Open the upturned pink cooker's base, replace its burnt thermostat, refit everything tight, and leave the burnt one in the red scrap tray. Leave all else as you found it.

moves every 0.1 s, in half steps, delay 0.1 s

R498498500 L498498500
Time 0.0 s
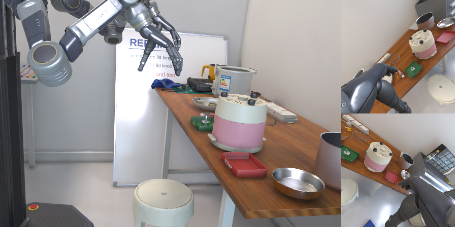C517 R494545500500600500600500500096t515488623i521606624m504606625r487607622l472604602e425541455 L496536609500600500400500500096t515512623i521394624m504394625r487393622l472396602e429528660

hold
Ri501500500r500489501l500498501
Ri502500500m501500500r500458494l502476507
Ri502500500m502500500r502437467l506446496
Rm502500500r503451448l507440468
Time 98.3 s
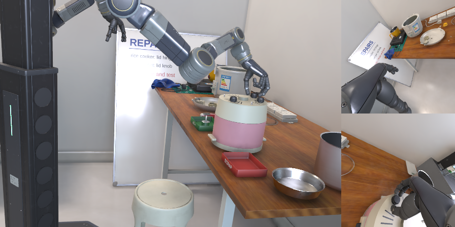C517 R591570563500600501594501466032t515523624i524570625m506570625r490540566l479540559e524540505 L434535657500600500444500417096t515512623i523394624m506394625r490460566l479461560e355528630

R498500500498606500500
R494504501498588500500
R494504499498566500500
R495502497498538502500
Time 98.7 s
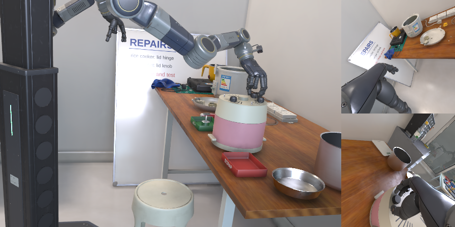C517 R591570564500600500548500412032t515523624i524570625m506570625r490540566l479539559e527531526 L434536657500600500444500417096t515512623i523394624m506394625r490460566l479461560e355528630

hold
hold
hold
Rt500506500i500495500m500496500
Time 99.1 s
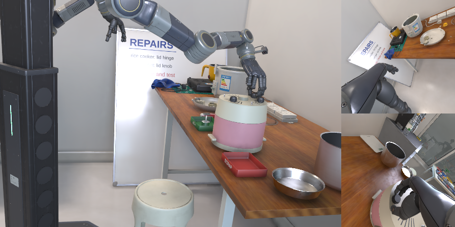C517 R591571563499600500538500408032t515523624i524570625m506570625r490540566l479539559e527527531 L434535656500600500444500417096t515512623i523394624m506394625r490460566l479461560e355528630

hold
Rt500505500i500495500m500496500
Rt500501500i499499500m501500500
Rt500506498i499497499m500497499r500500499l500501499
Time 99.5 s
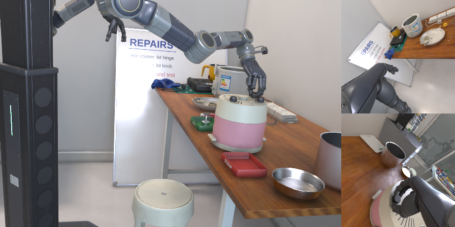C517 R591571563499600500539500408022t515529625i524566626m506567625r490540566l479539559e527527531 L434535657500600500444500417096t515512623i523394624m506394625r490460566l479461560e355528630

Rt501512496i499494498m500494498r500500497l501500497
Rl501501497
Ri499494498m500494498r500500497
R498498498500488498500m500493498r500500497l501500498
R498498498502466498500t501511498i499493499l500500498e502522461
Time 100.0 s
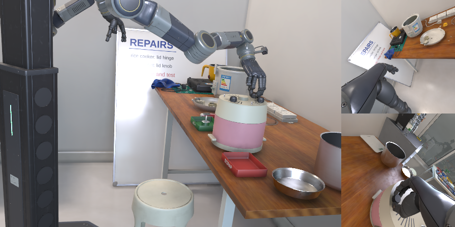C517 R591571563499600500539500408019t515531623i524565625m506566625r490540563l479540556e527527531 L434535657500600500444500417096t515512623i523394624m506394625r490460566l479461560e355528630

R497498496502438500500t500511497r500500497l500500498
R497498496500410500500l500500498
R497498496500396500500t500512496i499494498r500501497l500501498
R495498497500392500500t501515495i499493497m500493497l500501498e480536400
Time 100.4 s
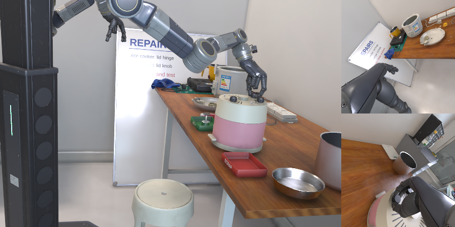C517 R591571563500600500575500434019t516531624i524564625m506565625r490540559l479540554e526535517 L434535657500600500444500417096t515512623i523394624m506394625r490460566l479461560e355528630

R495500497500390500500t501516495i499492497
R498498498502390502500m500492497r499501498l500501499
R498498498502394502500t500515495l500501499e485504431
R498498498502398500500r499501499
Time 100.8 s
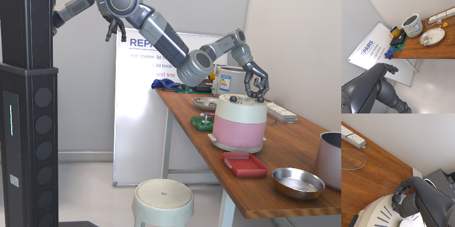C517 R590571563499600499600501509018t516532624i524564625m506565625r490541557l479541552e522542497 L434535656500600500444500417096t515512623i523394624m506394625r490460566l479461560e355528630

R498498498502400500500
R500498498502402500500
R498498498500404500500e526464498
R500498498500404500500
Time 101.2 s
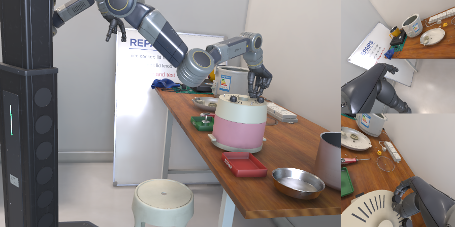C517 R591571562500600500566500575018t516531624i524564625m506565625r490542556l478542551e522539489 L434535656500600500444500417096t515512623i523394624m506394625r490460566l479461560e355528630

R500498498500402502500
R498498498502412500500e542444550
R498498500502430500500
R498496500502458500500
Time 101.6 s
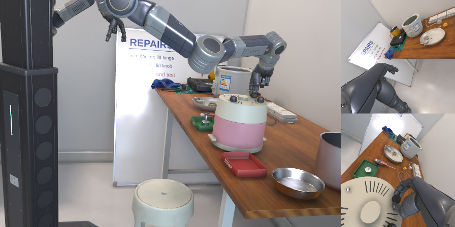C517 R591571562499600500502500600018t516531624i524564625m507565625r490542556l478542551e530528495 L434535657500600500444500417096t515512623i523394624m506394625r490460566l479461560e355528630

hold
hold
R496498499500504498500t500513496i499494498m499494497r500501500
R496498499500510498500t500506498i499497499m500497499
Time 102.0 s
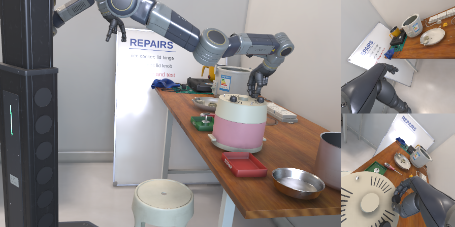C517 R591571562499600500484500599018t516531624i524564625m507565625r490542556l478542551e532524500 L435535656500600500444500417096t515512623i523394624m506394625r490460566l479461560e355528630

R498496498500524500500t500499500i500501500m500501500r500499500
R498494498500542500500t501498500i500502500m500502500r500499500
R496494499498568500500t501497500i500503500m500503500
R494494501500588500500t500497500i500504500m500503500e459560468
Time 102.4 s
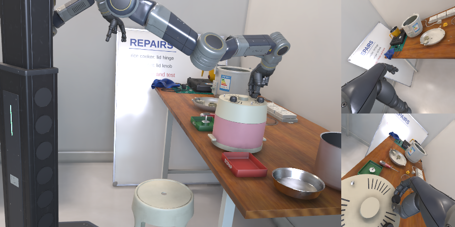C517 R591570562500600500502500600022t515529624i524565625m506567625r490542556l478542551e530528495 L434535657500600500444500417096t515512623i523394624m506394625r490460566l479461560e355528630

R496494503500596500500t500497500e452576503
R498496500500600500500t500497500i500501500r500500502l500499501e457568523
R498498500500602500500i500501500r500500504l500499504
R496498503500602500500r500499503l500499503
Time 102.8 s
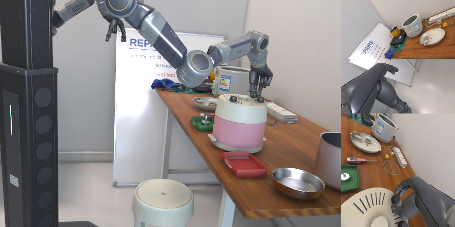C517 R591570562499600500566501575029t516526624i524569625m506570625r490542557l478541551e520543493 L434535656500600500444500417096t515512623i523394624m506394625r490460566l479461560e355528630

R496498501498606500500t499498500r500499506l501499505
R496498501498608500500
R498500502498610500500r500500504l500500503e522480574
R498500502498610500500r500500502l500500502
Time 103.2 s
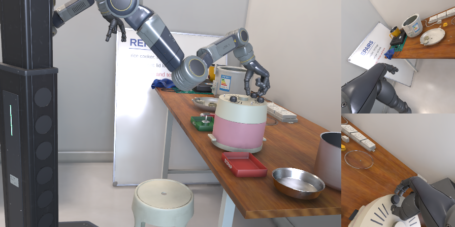C517 R591569563499600501599500516031t515524624i524570625m506570625r490540562l478540556e519546502 L434535656500600500444500417096t515512623i523394624m506394625r490460566l479461560e355528630

R498498500496610501500r500500502
R498500500496610501500
R496502503498598500500e521438596
R494504501498578500500l501499501
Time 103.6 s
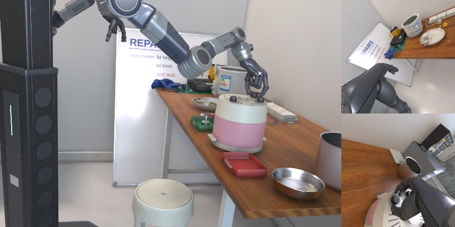C517 R591570563500600501572500431032t515523624i524570625m506570625r490540566l478540559e523538521 L434536657500600500444500417096t515512623i523394624m506394625r490460566l479461560e355528630

R496502499498552500500
R496500499500522500500
hold
R497500496
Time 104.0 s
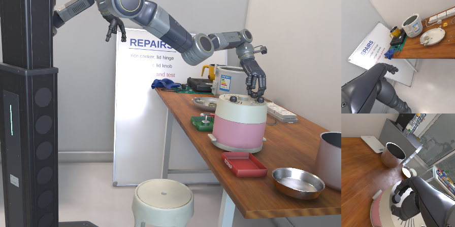C517 R591570564500600500539500408032t515523624i524570625m506570625r490540566l479539560e525529533 L434536657500600500444500417096t515512623i523394624m506394625r490460566l479461560e355528630

R498500498500500502500
hold
R498498500500500500500
R498498498
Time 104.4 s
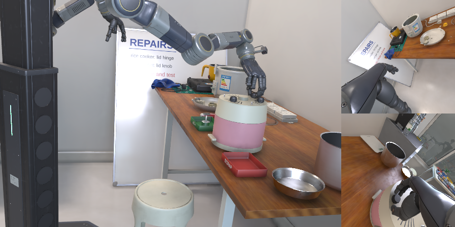C517 R591571563499600500539500408032t515523624i524570625m506570625r490540566l479539560e525529533 L434535657500600500444500417096t515512623i523394624m506394625r490460566l479461560e355528630

Rt500503500i500496500m500496500
hold
Rm500495500
Rt500503500m500495500
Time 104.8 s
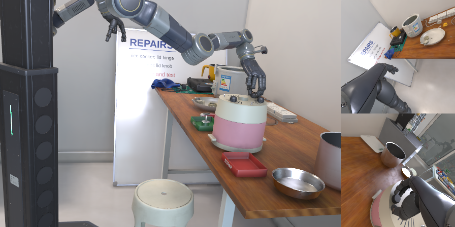C517 R591571563500600500539500408027t515525624i524567625m506567625r490540566l479539560e525529533 L434535657500600500444500417096t515512623i523394624m506394625r490460566l479461560e355528630

Ri499501500m500499500
Rt500503501m500501500
Rt500503501
Rt500501500m500499499
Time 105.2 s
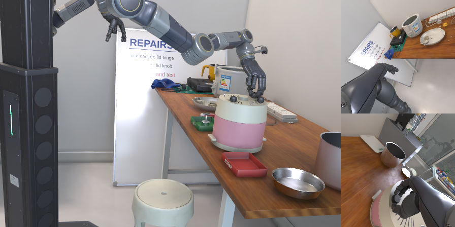C517 R591571563500600500539500408023t515528624i523567625m506566625r490540566l479539560e525529533 L434535657500600500444500417096t515512623i523394624m506394625r490460566l479461560e355528630

Rt500504499i500498500m500496499r500500499l500500499
Rt501506498i500496500m500495499r500500497l500500497
R500498498500488500500i500496499l501500497
R500498498500466500500t501507498m500495498r500500497
R500498498502438498500t501509498i499496499m500494498r500500497l501501497
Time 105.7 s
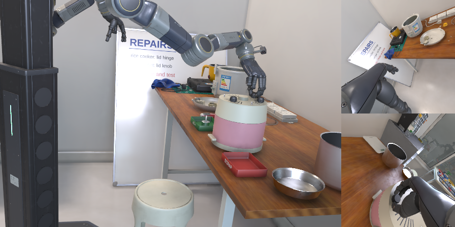C517 R591571563499600500545500411020t515530624i524566625m506565625r490540563l479539557e525530532 L434535657500600500444500417096t515512623i523394624m506394625r490460566l479461560e355528630

R500498498502410500500t501511497i499495499
R498498498500396500500t501513496i499494499m500493498r500500497l500500498e483552405
R498498498500392500500t501514495i500494498m500493497r500500497l500500498
R498498498502390500500t501515495l500500498
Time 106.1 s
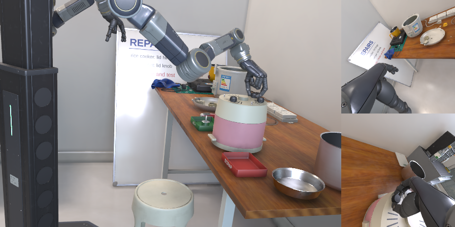C517 R590571563500600500591500459019t516531624i523566625m506564625r490540560l479539554e522541515 L434535656500600500444500417096t515512623i523394624m506394625r490460566l479461560e355528630

R498498498502390500500t501517495i499492498m499491497r500501497l500501498e478520422
R498498500500392500500
R498498500500394500500
R498498498502396500500r500501499l500501499
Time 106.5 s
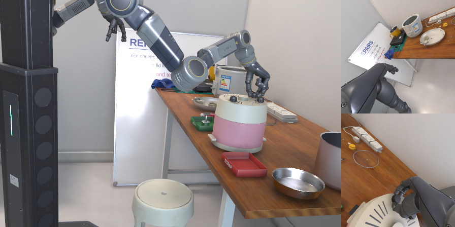C517 R591571562499600499592501538018t516531624i523565625m505563625r490541557l479540552e518546498 L434535656500600500444500417096t515512623i523394624m506394625r490460566l479461560e355528630

R498498498502398500500
R498498498500400500500
R498500498500398500500t500517495r499502499l500501500
R498498500502400500500
